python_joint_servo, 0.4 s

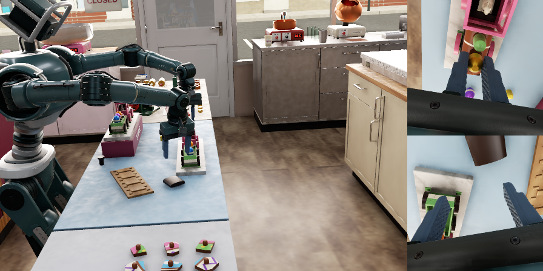R joints 98 32 -114 80 -65 68 104, 518 -143 948, -10 22 -97, -90 -43 -1, 70. L joints 94 27 -103 70 -83 81 -47, 565 164 965, 0 1 -100, -100 0 0, 18. Torso joints 430. Base. Camera 591 -1632 1508, 2 95 -32, 100 -3 -5
right.servo_j([1.715, 0.556, -1.983, 1.394, -1.138, 1.188, 1.823])
right.gripper.move(0.070)
left.servo_j([1.636, 0.463, -1.796, 1.230, -1.452, 1.412, -0.821])
left.gripper.move(0.018)
torso.move(0.430)
base.move(0.000, 0.000, 0.000)

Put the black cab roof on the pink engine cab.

right.servo_j([1.669, 0.642, -2.014, 1.416, -1.197, 1.169, 1.683])
left.servo_j([1.636, 0.465, -1.796, 1.233, -1.452, 1.412, -0.822])
left.gripper.move(0.015)
